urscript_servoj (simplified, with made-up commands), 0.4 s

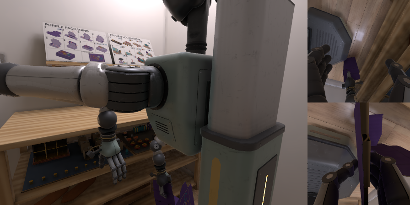R joints 59 15 -122 77 -56 -14 -138, 333 -135 336, -19 -12 -97, 41 -91 3, 0, tips 0 -8 144, 23 7 146, 0 7 146, -23 6 147. L joints 97 50 -116 143 -74 -13 16, 306 213 649, -1 0 -100, 97 26 -1, 116, tips 0 67 145, 23 -66 146, 0 -66 147, -23 -66 146. Torso joints 511. Base. Camera -278 398 1059, 80 -57 -18, -58 -82 1
right: servoj([1.0265, 0.2633, -2.1341, 1.3479, -0.9708, -0.2517, -2.4134])
right: rq_move(255)
right: set_thumb([0.000, -0.008, 0.144])
right: set_index([0.023, 0.007, 0.146])
right: set_middle([0.000, 0.007, 0.146])
right: set_ring([-0.023, 0.006, 0.147])
left: servoj([1.6900, 0.8658, -2.0162, 2.5043, -1.2904, -0.2261, 0.2752])
left: rq_move(21)
left: set_thumb([0.000, 0.067, 0.145])
left: set_index([0.023, -0.066, 0.146])
left: set_middle([0.000, -0.066, 0.147])
left: set_ring([-0.023, -0.066, 0.146])
set_torso([0.511])
set_base([0.000, 0.000, 0.0000])

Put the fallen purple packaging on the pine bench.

right: servoj([1.0984, 0.3022, -2.1026, 1.4662, -1.0456, -0.2494, -2.3532])
right: set_thumb([0.000, 0.011, 0.134])
right: set_index([0.023, -0.002, 0.141])
right: set_middle([0.000, -0.001, 0.142])
right: set_ring([-0.023, -0.007, 0.141])
left: set_thumb([0.000, 0.067, 0.146])
left: set_middle([0.000, -0.066, 0.146])
set_base([0.000, 0.000, -0.0002])
